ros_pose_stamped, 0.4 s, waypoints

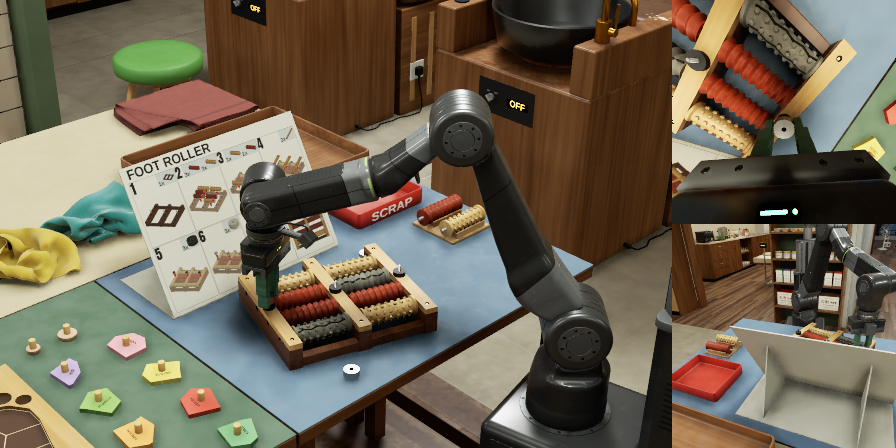R 560 239 81, 0 0 -100, -24 97 0, 27. Base. Camera -529 1541 1168, 51 -71 -48, -81 -58 -1
pose: {position: {x: 0.5598, y: 0.2389, z: 0.0813}, orientation: {x: 0.121, y: -0.993, z: 0.001, w: 0.000}}
gripper: {position: 0.0270}
base: {forward: 0.0000, left: 0.0000, turn_left: 0.000}

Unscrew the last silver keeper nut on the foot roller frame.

pose: {position: {x: 0.5598, y: 0.2392, z: 0.0814}, orientation: {x: 0.165, y: -0.986, z: 0.001, w: 0.001}}
gripper: {position: 0.0420}
base: {forward: -0.0002, left: 0.0002, turn_left: 0.000}
